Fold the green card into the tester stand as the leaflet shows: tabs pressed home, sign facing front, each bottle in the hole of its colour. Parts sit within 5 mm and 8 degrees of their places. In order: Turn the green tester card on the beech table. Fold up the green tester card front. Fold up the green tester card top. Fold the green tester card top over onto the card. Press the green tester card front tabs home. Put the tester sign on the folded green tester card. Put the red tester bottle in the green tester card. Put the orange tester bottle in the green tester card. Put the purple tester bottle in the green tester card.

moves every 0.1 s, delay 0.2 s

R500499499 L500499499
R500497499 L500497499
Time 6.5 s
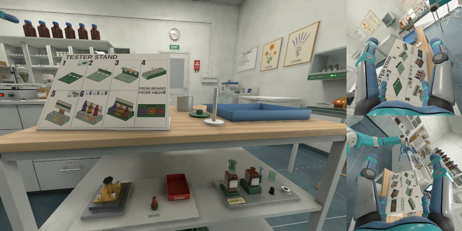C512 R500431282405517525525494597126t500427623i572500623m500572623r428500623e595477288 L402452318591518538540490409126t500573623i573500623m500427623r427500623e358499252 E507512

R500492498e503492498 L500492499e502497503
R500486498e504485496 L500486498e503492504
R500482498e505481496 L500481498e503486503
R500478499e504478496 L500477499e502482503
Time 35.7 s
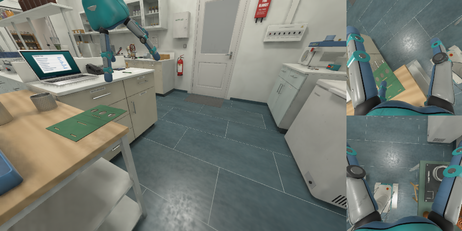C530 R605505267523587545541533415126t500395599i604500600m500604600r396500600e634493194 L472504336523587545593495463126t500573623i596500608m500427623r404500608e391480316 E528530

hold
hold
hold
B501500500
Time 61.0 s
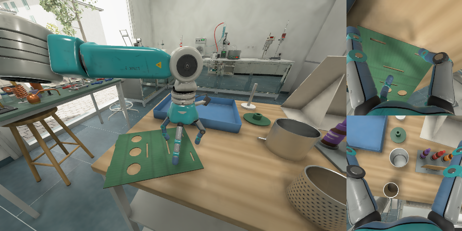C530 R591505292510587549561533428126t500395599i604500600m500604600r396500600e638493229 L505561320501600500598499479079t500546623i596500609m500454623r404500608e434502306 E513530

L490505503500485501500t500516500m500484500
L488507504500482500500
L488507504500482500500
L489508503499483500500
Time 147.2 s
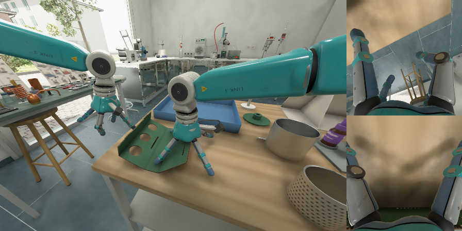C530 R511574318507600498413505451126t500395599i604500600m500605599r395500599e562500277 L439561337481598499505500400067t500540620i592500612m500460620r405500610e392484301 E513530

hold
hold
Rr498500497
L499499502
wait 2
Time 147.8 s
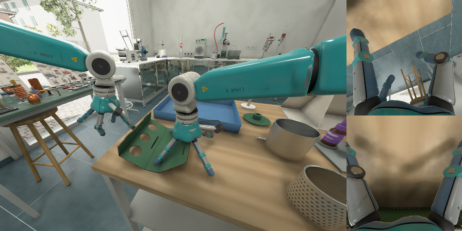C530 R511574318507600499413505451126t500395599i604500600m500605599r395500599e563500277 L439561337481598499505500400067t500540620i592500612m500460620r405500610e392484301 E513530

hold
R500507498 L505503499
R500509498 L509507499
R500509498 L511508499i502500498
R500509498 L511506499
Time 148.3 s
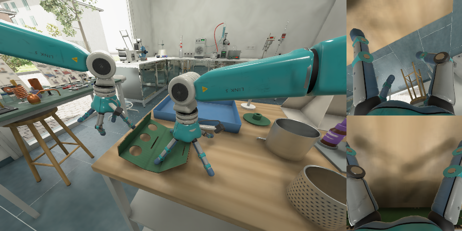C530 R511574318507600498413505451126t500395599i604500600m500605599r395500599e563500277 L439562338481598499505500400067t500540620i592500612m500460620r405500610e393485302 E513530

L511503498
L511500497i502500498
L510495497
L510491498
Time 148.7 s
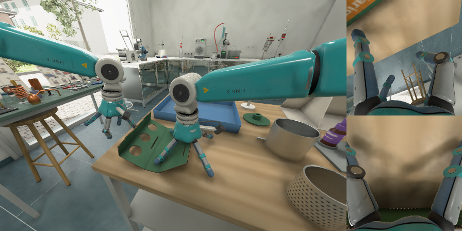C530 R511574318505600499413504451126t500395599i604500600m500605599r395500599e563500277 L444565337481598499505500400067t500540620i591500613m500460620r405500610e396487303 E513530

Ri502500498 L510489498i504500497
L510488498i506500495
Ri502500497r499500499 L511488498
Ri504500495 L513488497i507500494
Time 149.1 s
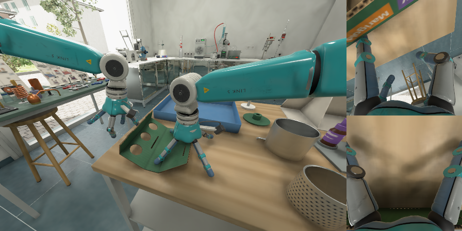C530 R511574318505600499413504451126t500395599i603500601m500605599r395500599e563500277 L449561335481598499505500400067t500540620i589500615m500460620r405500610e399486305 E513530

L514489496i507500494
Ri503500496 L515491496i508500493
Rm500501500 L515493496i507500493
Ri503500495 L515495497
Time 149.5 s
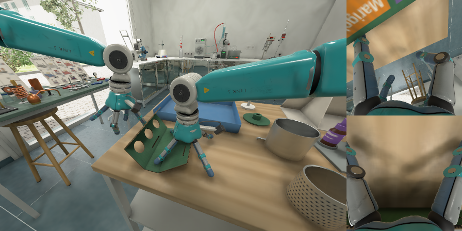C530 R511574318505600499413504451126t500395599i604500600m500605599r395500599e564500277 L454557334481598499505500400067t500540620i591500613m500460620r405500610e401485306 E513530

L514497497i507500493
Ri503500495 L513498497i508500492
L512498497i510500491
L511499497500501500500i510500490
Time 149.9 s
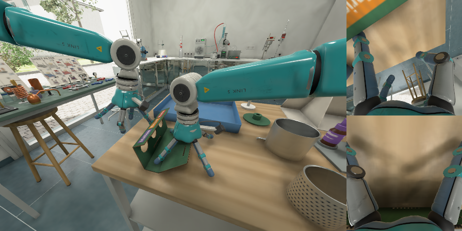C530 R511574318505600499413504451126t500395599i605500599m500605599r395500599e564500277 L460555333481598499506500400067t500540620i591500613m500460620r405500610e406485308 E513530

L507500499i510500490
Rr498500498 Li509500490
Li510500489
Ri504500495 Li510500489
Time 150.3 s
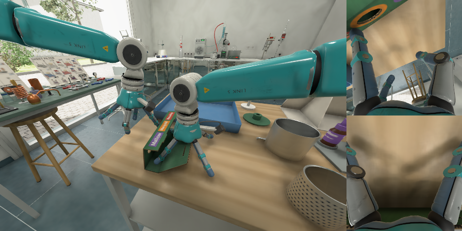C530 R511574318505600499413504451126t500395599i605500599m500605599r395500599e564500277 L463555332480598499505500400067t500540620i593500611m500460620r405500610e408485308 E513530

Rr498500497 Li510500488
Ri504500494 Li510500488
Rr498500497 Li510500488
Ri504500493 Li510500487
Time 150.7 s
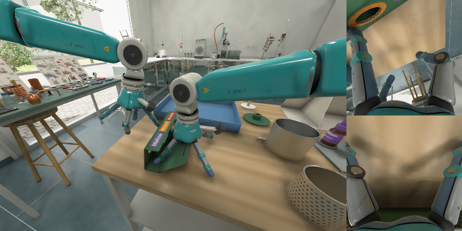C530 R511574318505600499413504451126t500395599i604500600m500605598r395500599e564500277 L463555332480598499505500400067t500540620i594500611m500460620r405500610e409485308 E513530

Li511500487
Li511500486
Rm500500501 Li512500485
Rr499500498 L501499500i512500484
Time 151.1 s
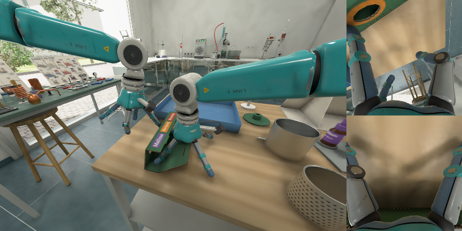C530 R511574318505600499413504451126t500395599i605500599m500605599r395500598e564500277 L463555332480598499505500400067t500540620i597500608m500460620r405500610e409485308 E513530

Ri504500493 Li511500484
Li510500485
L499499501i510500486
L493499503i509500486
L488501504i508500487
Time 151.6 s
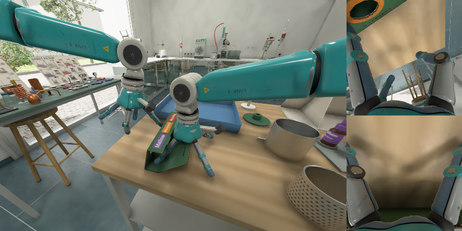C530 R511574318505600499413504451126t500395599i605500599m500605599r395500598e564500277 L463555332480598499505500400067t500540620i600500604m500460620r405500610e408485308 E513530

L485503505i506500489
L484504506i506500490
L484505505i504500493
R501505498r499500499 L484506505i504500492
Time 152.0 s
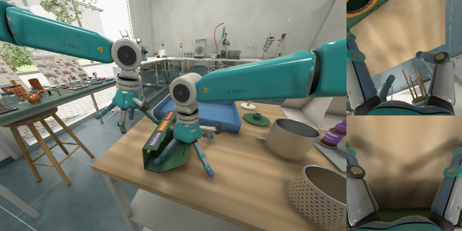C530 R511574318505600499413504451126t500395599i605500599m500605599r395500598e563500277 L459555333481598499505500400067t500540620i605500599m500460620r405500610e405485307 E513530

R501501498i505500493 L486508504i504500492
R501497499i503500495 L487507504i503500495
R501494498i501500498m500501499 L488504503i503500494
R501492498499500498500i501500499r498500497 L491501502i496500504
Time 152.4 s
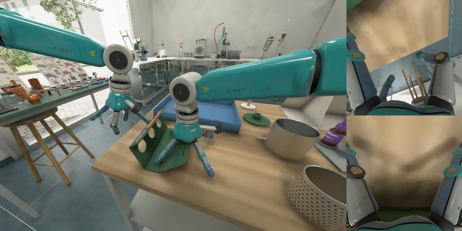C530 R511574318506600499413504451126t500395599i605500599m500605599r395500599e563500277 L452558335481598499505500400067t500540620i605500599m500460620r405500610e400485305 E513530

R502491498 Li494500507
R504491498500500501500r499500498 L499499500i494500506
R506492497500500502500 Li497500503
R510493497r498500498 L500499499i498500502
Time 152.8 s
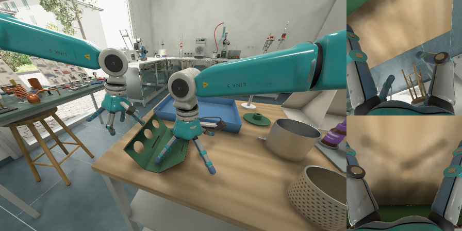C530 R512571317508600498413506451126t500395599i604500601m500604601r396500600e564498277 L449560336481598499505500400067t500540620i601500604m500460620r405500610e398485304 E513530

R513494496
R517496494500500499500
R522497492499500497500 Li499500501
R526498491499500495500 L503494498
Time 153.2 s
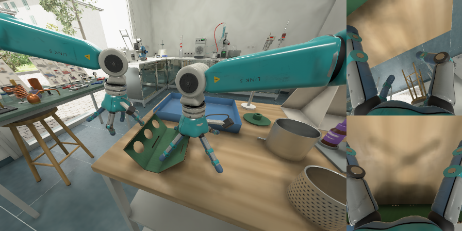C530 R516568316506600498413504450126t500395599i604500600m500604600r396500601e570497277 L449560336481598499505500400067t500540620i598500607m500460620r405500610e398485304 E513530

R529499491498500494500 L508487497
R530499491498500493500 L512481496
R530499491498500493500 L513480495
R523499493498500495500 L513482495
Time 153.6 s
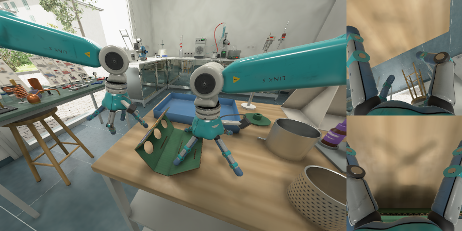C530 R529568313514599496414510450126t500395599i604500600m500604600r396500600e581495277 L451556335481598499505500400067t500540620i597500608m500460620r405500610e400483305 E513530

R511499496499500497500 L514484495
L516486495
R499498499 L517488494
L514492495
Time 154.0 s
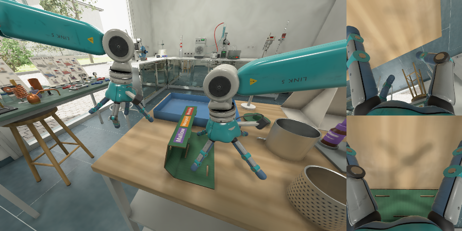C530 R536568311520598494414515450126t500395599i604500600m500604600r396500600e584494276 L457549333481598499505500400067t500540620i597500608m500460620r405500610e403481307 E513530

L507496497
L501498499
hold
hold
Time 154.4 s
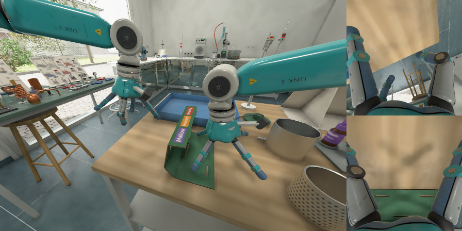C530 R536568311520598494415515450126t500395599i604500600m500604600r396500600e584494276 L462547332481598499505500400067t500540620i597500608m500460620r405500610e406480308 E513530

hold
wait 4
L500499498
hold
hold
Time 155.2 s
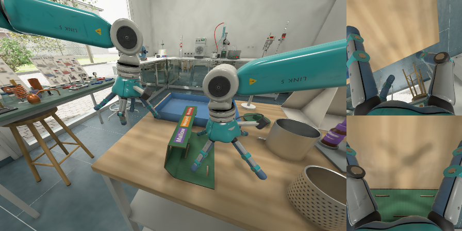C530 R536568311520598494415515450126t500395599i604500600m500604600r396500600e584494276 L462547332481598499505500400067t500540620i597500608m500460620r405500610e406480308 E513530

hold
R508499496500501500500
R517499493
R521499491500501500500
R520499491500501500500
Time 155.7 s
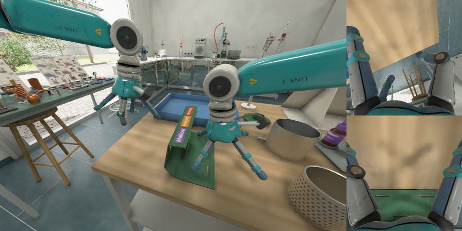C530 R539568310520598494414515451126t500395599i604500600m500604600r396500600e588494275 L462547332481598499505500400067t500540620i597500608m500460620r405500610e406480308 E513530

R514501493500501500500
R509503496500501500500
R504505498
R502505498
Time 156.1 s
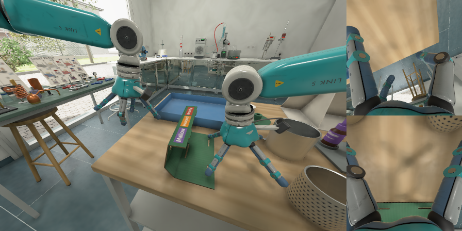C530 R546568307520598494414515452126t500395599i604500600m500604600r396500600e593494274 L462547332481598499505500400067t500540620i597500608m500460620r405500610e406480308 E513530

R500505499
R499505499
R494505501
R488504503r499500498
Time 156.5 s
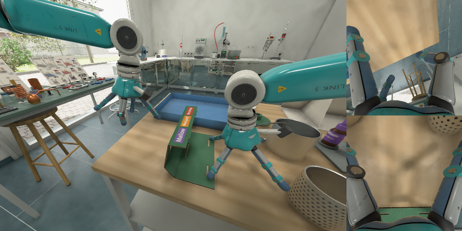C530 R547571307520598494413514452126t500395599i604500600m500604600r396500600e594495273 L462547332481598499505500400067t500540620i597500608m500460620r405500610e406480308 E513530

R484503504
R483503503m500502498
R484503503
R486504502m500502497
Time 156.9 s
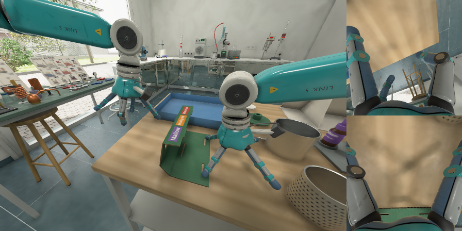C530 R543571308518598495413513453126t500395599i604500600m500604600r395500599e591496274 L462547332481598499505500400067t500540620i597500608m500460620r405500610e406480308 E513530

R491507501r499500498
R496509500m500502497
hold
Rr499500499
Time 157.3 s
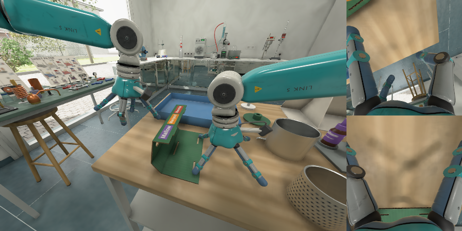C530 R538572310518598495413513453126t500395599i604500600m500605599r395500599e586497275 L462547332481598499505500400067t500540620i597500608m500460620r405500610e406480308 E513530

hold
hold
R500507497
hold
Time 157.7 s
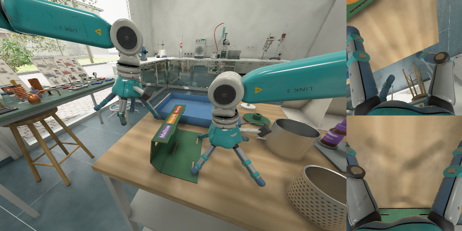C530 R537572310516599496413512453126t500395599i604500600m500605599r395500599e586497275 L462547332481598499505500400067t500540620i597500608m500460620r405500610e406481308 E513530

hold
hold
hold
Rr498500497
L499499501
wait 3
R500508498 L509501500500501500500
R500509498 L517502500500502500500
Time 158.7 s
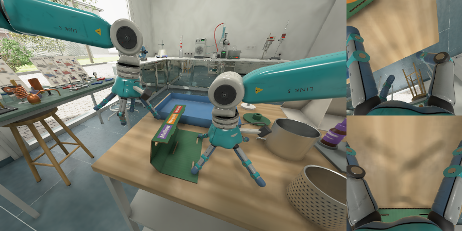C530 R537572310516599496413512453126t500395599i604500600m500605599r395500599e586497275 L462547332481598499505500400067t500540620i597500608m500460620r405500610e406480308 E513530

Rm500501499 L518501499500502500500
L515500498
L513499498
L512499497
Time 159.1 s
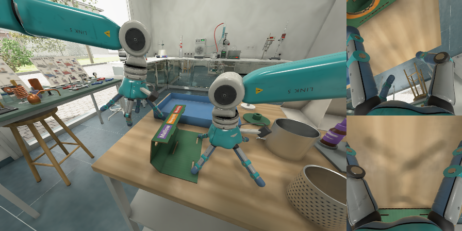C530 R537572310515599496413511453126t500395599i604500600m500605599r395500598e586497275 L467548332481598500503500400067t500540620i597500608m500460620r405500610e411482309 E513530

L512500496i501500499
Rr499500499 L512502496
L511504496
L510504497i501500499
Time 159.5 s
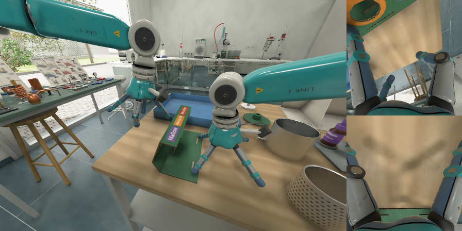C530 R537572310515599496413511453126t500395599i604500600m500605599r395500598e587497275 L473548330481598500503500400067t500540620i596500608m500460620r405500610e415482310 E513530

Rm500502498 L509505497i501500499
L507506497
L506507497
Rm500502497r498500498 L505507498i499500501
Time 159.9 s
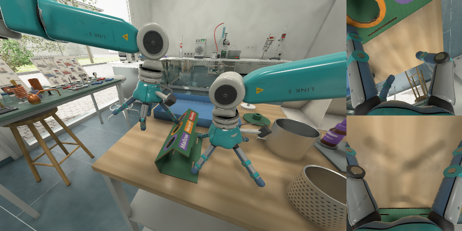C530 R537572310515599496413511453126t500395599i604500600m500605599r395500599e587497275 L477549329481598500503500400067t500540620i598500607m500460620r405500610e419484311 E513530

L505507499i498500502
L504507499
Rr498500497 L503506499
L502506499
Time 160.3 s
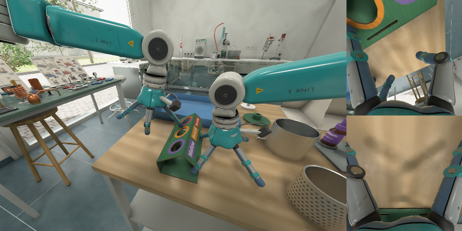C530 R537572311515599496413512453126t500395599i604500600m500605598r395500599e587497275 L480553328481598500503500400067t500540620i599500606m500460620r405500610e422486311 E513530

L501504499i497500503
hold
Li496500503
hold
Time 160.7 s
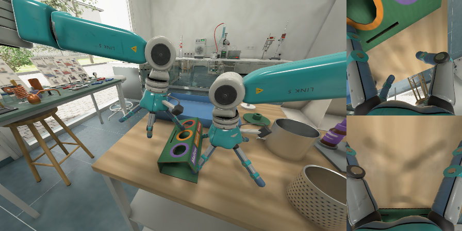C530 R537572310515599496413511453126t500395599i604500600m500605598r395500598e587497275 L481555327481598500503500400067t500540620i599500606m500460620r405500610e423487311 E513530

Li494500505
Li494500504
Li494500504
Li493500505
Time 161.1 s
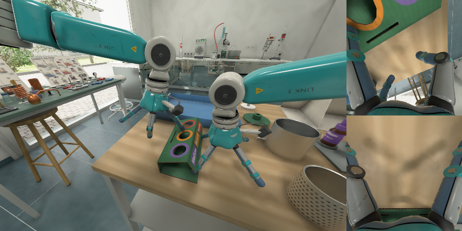C530 R537572310515599496413511453126t500395599i604500600m500605598r395500598e587497275 L481555327482598500503500400067t500540620i598500606m500460620r405500610e423487311 E513530

Rm500501499r499500499
hold
R500505497 Li497500503
R501501497
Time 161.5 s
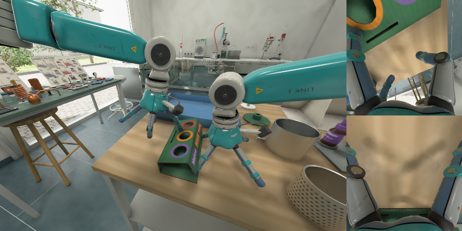C530 R537572310515599496413511453126t500395599i604500600m500605599r395500599e587497275 L481555327482598500503500400067t500540620i593500610m500460620r405500610e423487311 E513530

R501498498
R501496498m500502497r498500497
R502495498 Li496500504
R503495498
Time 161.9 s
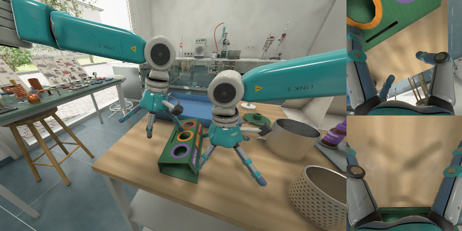C530 R537571310517598495413513453126t500395599i604500600m500604600r396500600e586496275 L481555327482598499502500400067t500540620i594500610m500460620r405500610e423487310 E513530

R505495497m500502498
R507496497m500502498r498500498 Li499500501
R509498497 L501501499i498500501
R509499497r499500498 L502502499
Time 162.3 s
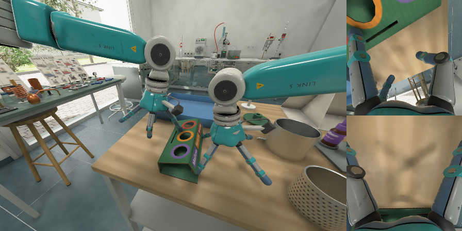C530 R540569309520598494413514452126t500395599i604500600m500603601r396500600e587495275 L481555327482598499502500400067t500540620i594500611m500460620r405500610e423487310 E513530

R505499497 L503503499i499500501
L502504499
R500499499 Li499500501
Li499500501
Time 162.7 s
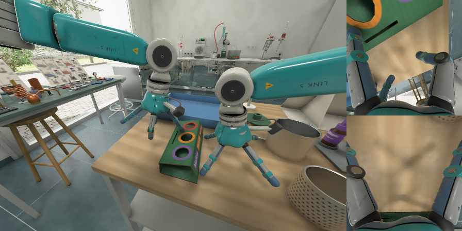C530 R542569308520598494413515452126t500395599i604500600m500604600r397500602e590495275 L482556327481598499502500400067t500540620i595500609m500460620r405500610e424488310 E513530

Li499500501
Li501500499
Li499500500
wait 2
R498499501 L499502500
R497499502501500500500 L497504500
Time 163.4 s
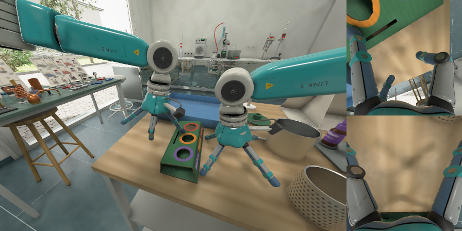C530 R542569308520598494413515452126t500395599i604500600m500604600r398500602e590495274 L482556327482598500502500400067t500540620i595500609m500460620r405500610e424488310 E513530

L496505500
R499499500 L496505501
L495505501i499500500
L495505501i499500500
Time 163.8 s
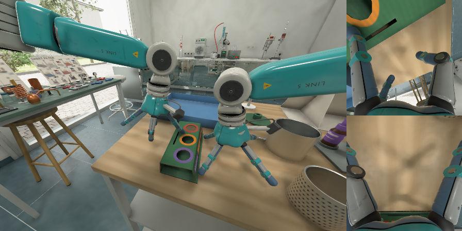C530 R542569309520598494413515453126t500395599i604500600m500604600r398500602e589495275 L482558327482598500502500400067t500540620i596500608m500460620r405500610e424489310 E513530

L496505501i499500500
Li498500501
L497503500i498500501
Li497500501
